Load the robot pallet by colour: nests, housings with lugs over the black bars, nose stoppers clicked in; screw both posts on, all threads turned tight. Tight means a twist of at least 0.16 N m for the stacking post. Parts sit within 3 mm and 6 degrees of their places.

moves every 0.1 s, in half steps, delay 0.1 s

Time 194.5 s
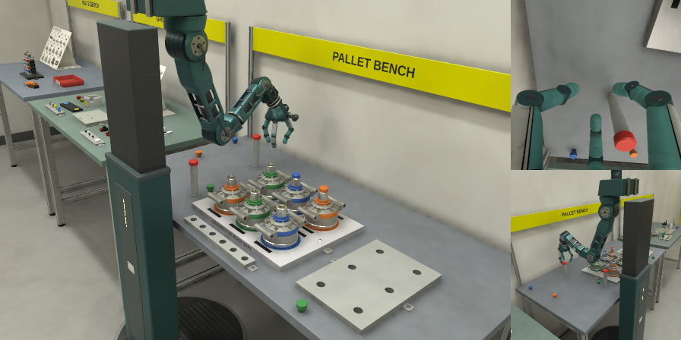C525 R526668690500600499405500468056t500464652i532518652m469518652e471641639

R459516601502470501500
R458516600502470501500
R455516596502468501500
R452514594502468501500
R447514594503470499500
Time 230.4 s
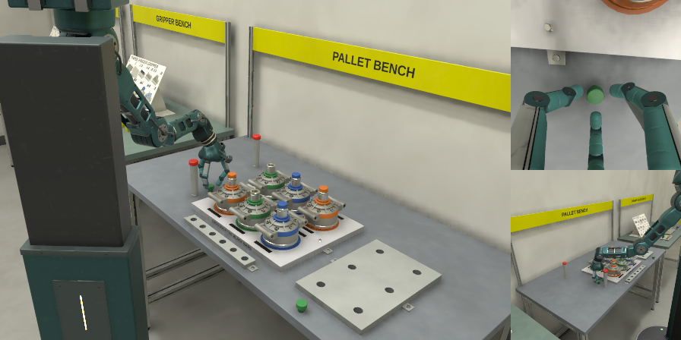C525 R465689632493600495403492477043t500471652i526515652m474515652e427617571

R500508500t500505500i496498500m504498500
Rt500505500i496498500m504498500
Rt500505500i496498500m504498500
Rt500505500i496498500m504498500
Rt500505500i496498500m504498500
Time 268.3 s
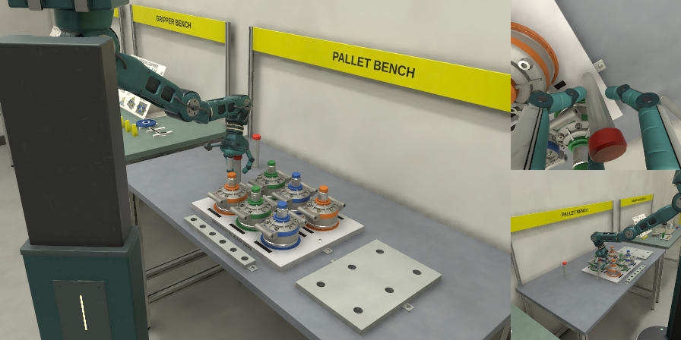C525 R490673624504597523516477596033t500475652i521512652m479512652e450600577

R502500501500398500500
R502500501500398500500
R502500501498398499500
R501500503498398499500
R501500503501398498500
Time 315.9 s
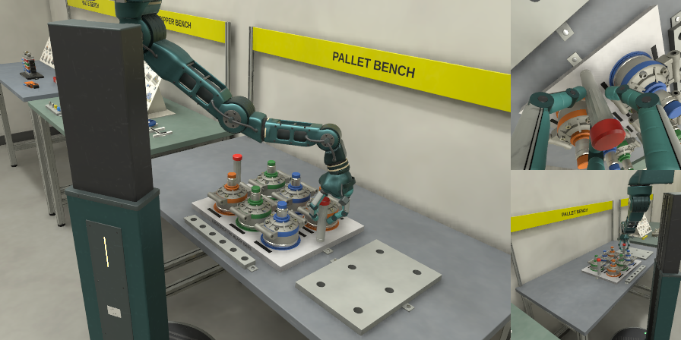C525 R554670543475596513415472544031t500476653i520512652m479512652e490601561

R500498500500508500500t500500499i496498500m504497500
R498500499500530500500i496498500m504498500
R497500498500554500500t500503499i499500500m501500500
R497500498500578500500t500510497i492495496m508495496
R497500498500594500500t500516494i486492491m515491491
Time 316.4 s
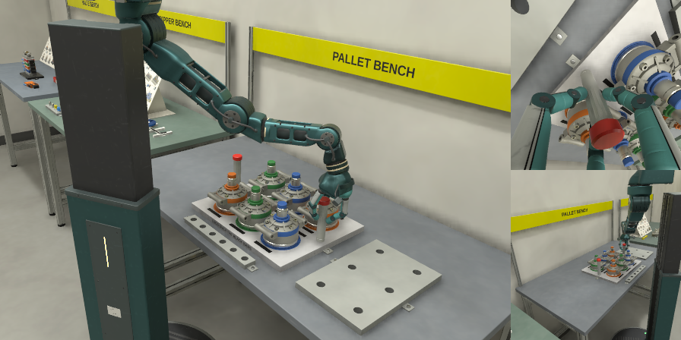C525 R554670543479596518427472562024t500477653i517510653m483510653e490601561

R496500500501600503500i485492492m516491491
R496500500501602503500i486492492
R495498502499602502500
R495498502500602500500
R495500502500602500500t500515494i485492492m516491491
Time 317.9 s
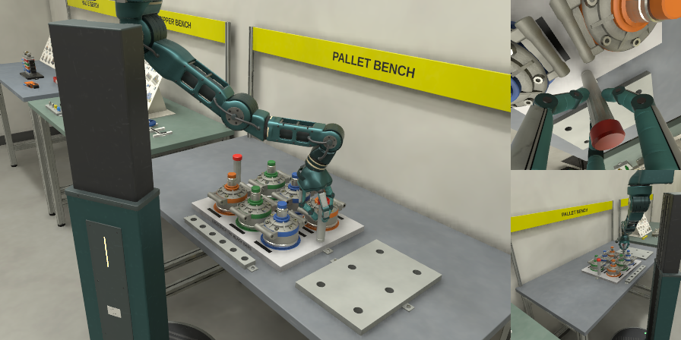C525 R554670543525596489588473461021t500481652i516509652m484509652e492598561

R502498505501602498500i479490488m521489487
R502498505501602498500i479490488m521490488
R503498504501604498500i479490488m521490487
R503498504501604498500i479490488m521490488
R503498502501604498500i479490488m521490488
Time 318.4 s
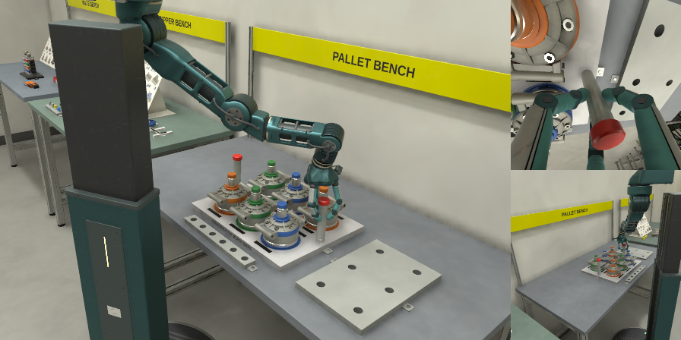C525 R554670543502596473509473404021t500481652i516509652m485509652e492599560

R502498501499602497500i479490488m521490488
R502498501498602499500i479490488m521490488
R502498501498604499500i479490488m521491488
R503498499498604499500i479490488m521491488
R501498498498602499500i479490488m521491488
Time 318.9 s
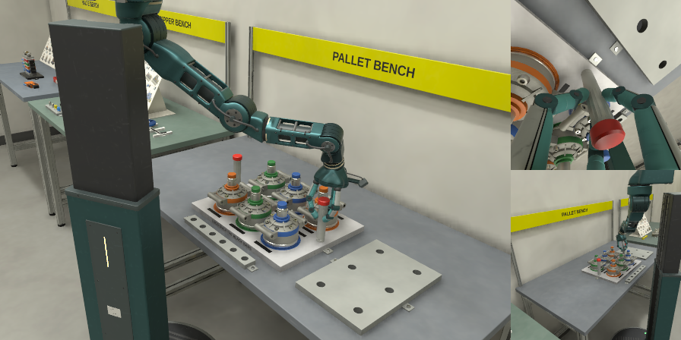C525 R554671543480596481433472431020t500480652i516509652m485509652e491600560

R501498498498600499500i479491488m521491488
R501498498498588499500i479491488m521491488
R500498500498568499500i479491488m521491488
R500498500498540499500i479491488m521491488
Ri479491488m521491488
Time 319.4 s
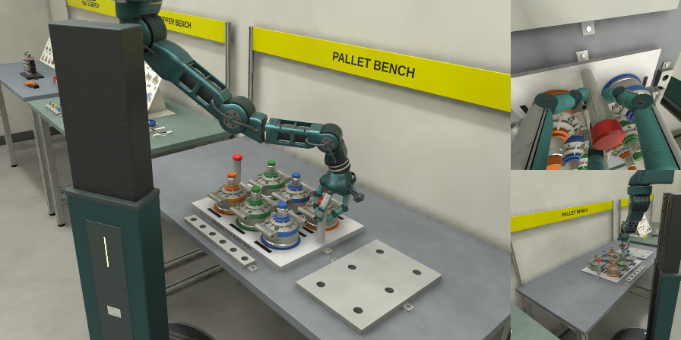C525 R554671543472596504404472507020t500480652i516509652m485509652e490601561

Ri479491488m521491488
Rt500519490i479491488m521491488
R499498502498498499500t500515493i484493491m516494491
R499498502497496501500t500505498i494498498m506498498
R501498503496488500500t500499500i501500500m499500500
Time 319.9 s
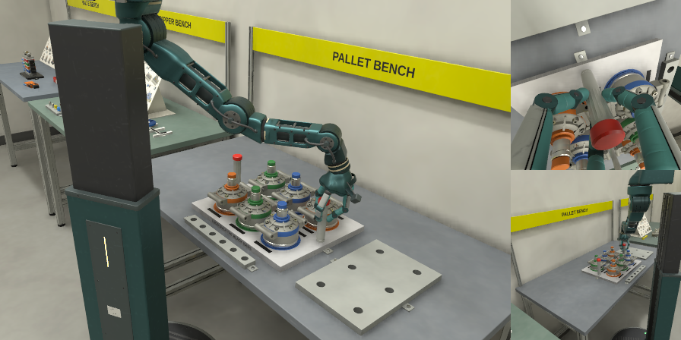C525 R554671543473596503404473509021t500480652i516509652m485509652e490601561

R500498504497466501500t500499500i501501500m499501500
R500498504498442499500t500498500i501501500m498501500
R499498502500420500500t500498500i501501500m498501500
R499500502500406500500t500497499i502501499m497502500
R501498503500400500500i502501499
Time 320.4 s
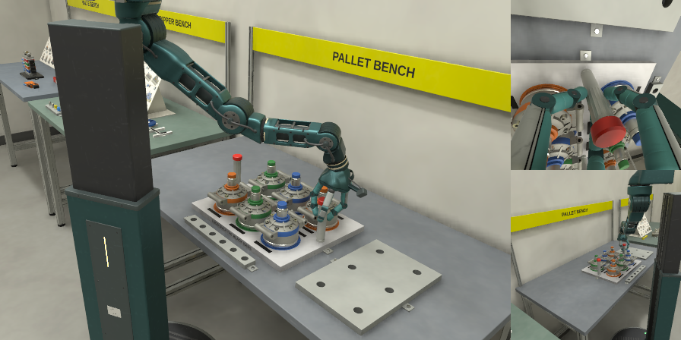C525 R554670543474596491408472471027t500477653i519511653m483510652e490602561

R498500503500398500500t500499500
R497498501500398500500
R496498500501398503500t500501500m499501500
R497498501501396503500
R497500501500398500500m498501500
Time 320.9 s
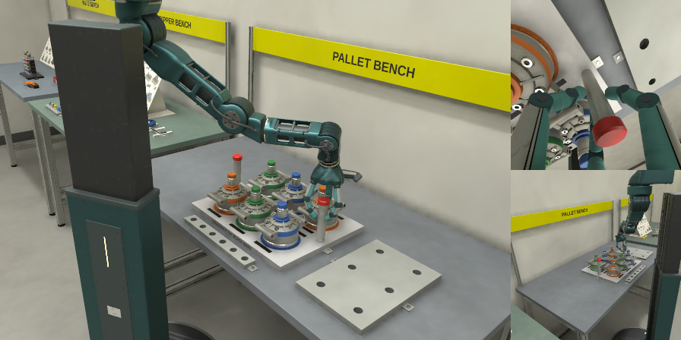C525 R554670543494596472480471406031t500475652i521512652m480511652e491600561

R497498498500398500500
R497498498499398502500
R497498498499398502500
R498500499501398503500
R499498497499398502500
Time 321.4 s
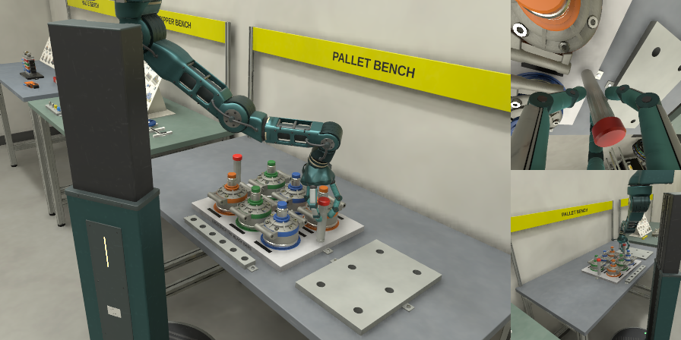C525 R553670543520596479566471430032t500475652i521512652m479512652e491600561

R499498497499398502500
R497500498499398502500
R499498497499398502500
R501500498499398502500
R503500499500396500500
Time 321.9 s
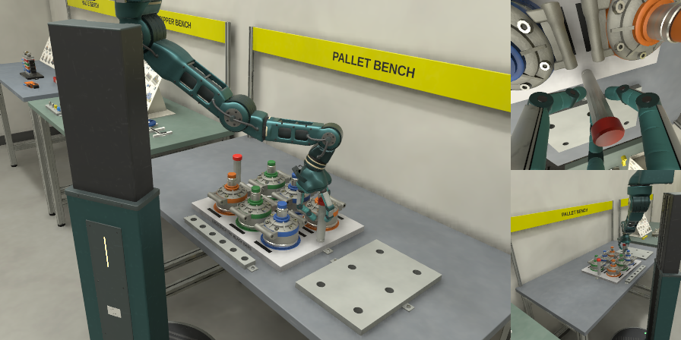C525 R553670543528596501596472505032t500475652i521512652m479512652e491600561

R501500498499396502500
R501500498499398502500
R503500499500398500500
R503500499500398500500
R503500499497398501500
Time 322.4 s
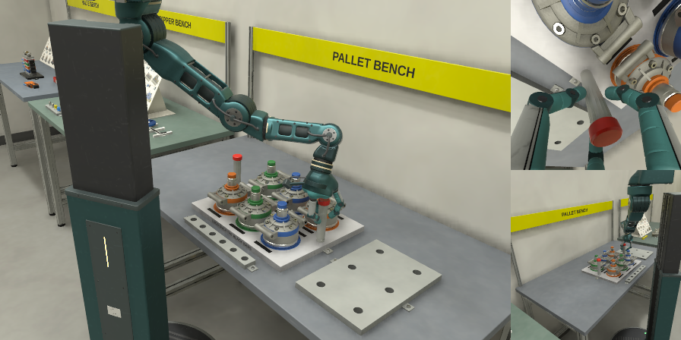C525 R554670543512596525542472586032t500475652i521512652m479512652e491600561

R504498500498398499500
R503500502500398500500
R502500501500398500500
R502500501500398500500
R502500501500400500500
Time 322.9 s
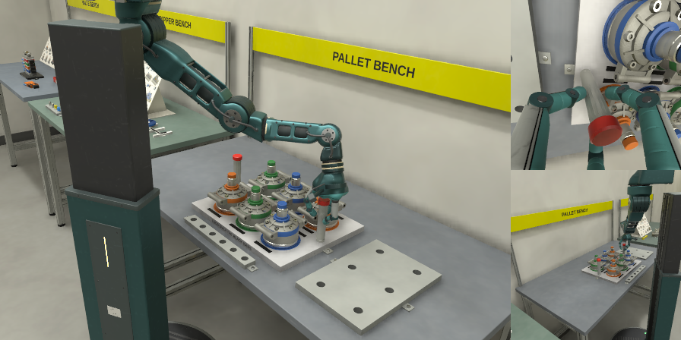C525 R554670543487596524453473584032t500475652i521512652m479512652e490601562

R502500501500414500500
R502500501500432500500
R500500500500460500500
R500500500
hold
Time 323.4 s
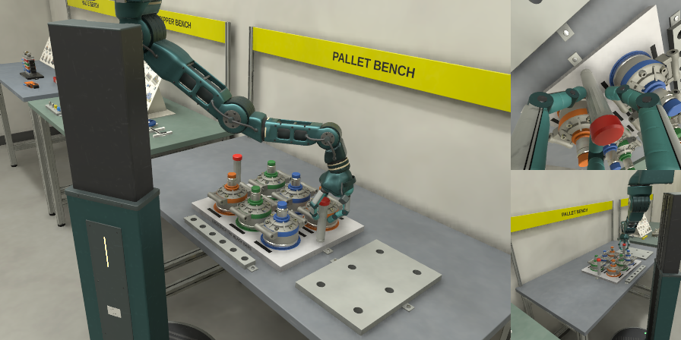C525 R554670543475596511414473542032t500475652i521512652m479512652e490601561

hold
R498500499501504498500t500502500i499499500m502499500
R498502499501508498500t500504500i497498500m504498500
R498502499502508501500t500504500
R500500500500510500500t500504500i497498500m504498500
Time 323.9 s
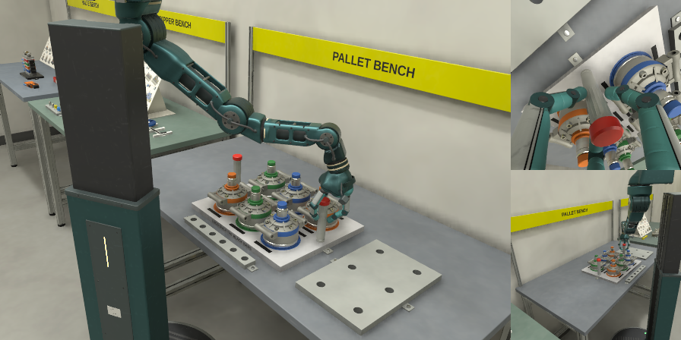C525 R554670543476596513415473545028t500478652i519511652m481511652e490601561

R498500499500530500500t500499500i497498501m504498500
R496500500500554500500i497498501m504498500
R494500499500578500500t500501500i499500500m501499500
R497500498500594500500t500510497i493496496m508495496
R497500496500600500500t500517493i485491490m516491490
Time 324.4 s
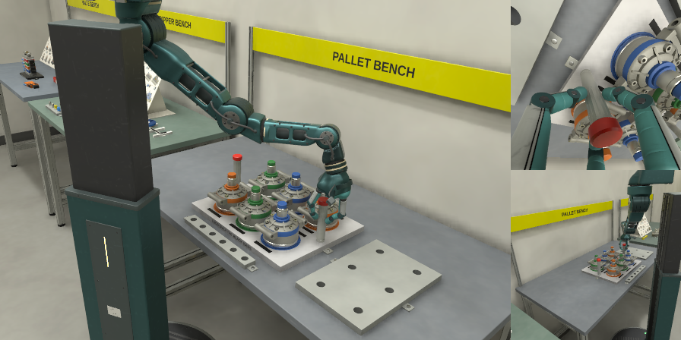C525 R554670543483596521438473574025t500477653i516509653m483510653e490602561

R497500498502602501500t500520490i480489487m521487486
R496498500502602501500t500518491
R496498500499602502500i482489489
R496498500499604502500
R495496502502604501500
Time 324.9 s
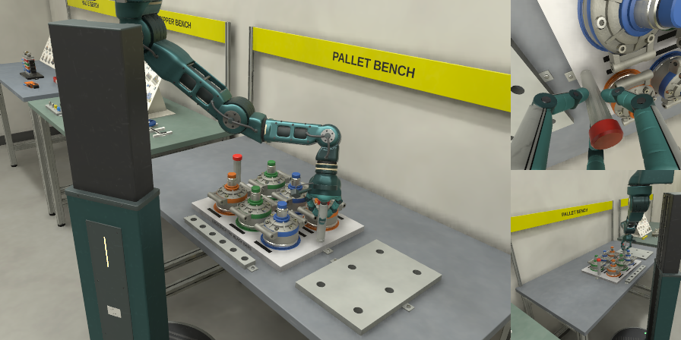C525 R554670543508596527524472593020t500480652i515508651m484509652e490601561

R495496502502602501500
R495498502502602501500
R496498503502602501500
R496496503503602499500
R496496503503602499500
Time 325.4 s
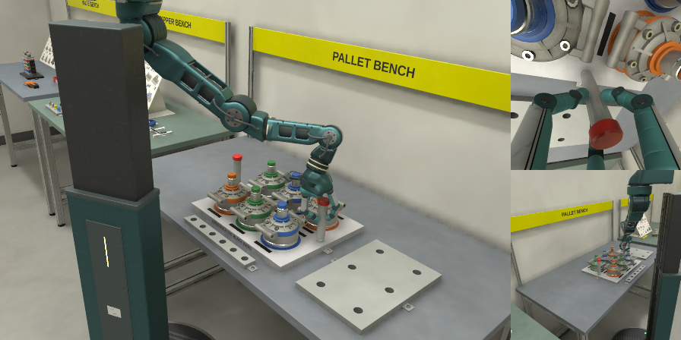C525 R554670543527596506593472524020t500480652i515508651m484509652e492599561

R496498503503602499500
R496498503503602499500
R498496503503604499500
R498498503503604499500
R498498503501604498500
